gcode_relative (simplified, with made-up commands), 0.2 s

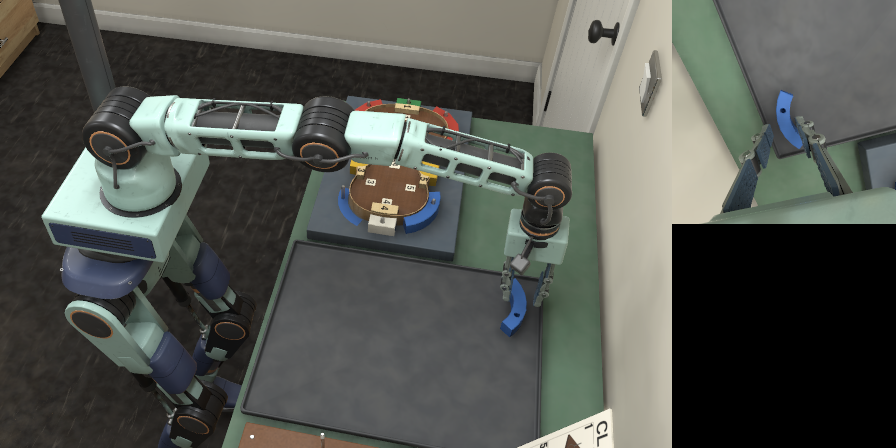R 750 -16 74, 5 0 -100, -100 6 -5, 42. Base. Camera 578 -859 1150, -14 65 -75, 98 20 0

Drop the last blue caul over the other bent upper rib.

G91 G1 X-0.1 Y0.1 Z-12.5
